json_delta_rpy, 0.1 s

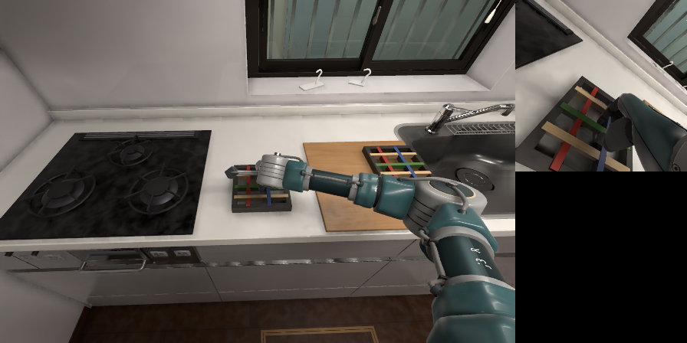R 592 -31 29, 4 4 -100, 100 -1 4, 4, tips 14 34 124, 16 61 125, 7 45 65, -10 41 58, -22 41 52. Base. Head -2 47. Camera 134 -5 596, 68 -2 -74, -3 -100 0

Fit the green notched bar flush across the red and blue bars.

{"arm": {"position": {"x": -1.6, "y": -2.7, "z": 15.2}, "grip": 0.14, "thumb": {"thumb_x": 0.0, "thumb_y": -5.1, "thumb_z": 0.0}, "index": {"index_x": -0.5, "index_y": 4.5, "index_z": 0.0}, "middle": {"middle_x": 0.0, "middle_y": -1.0, "middle_z": 2.6}, "ring": {"ring_x": 0.3, "ring_y": -1.6, "ring_z": 2.3}, "little": {"little_x": -0.5, "little_y": -0.6, "little_z": 2.2}}}
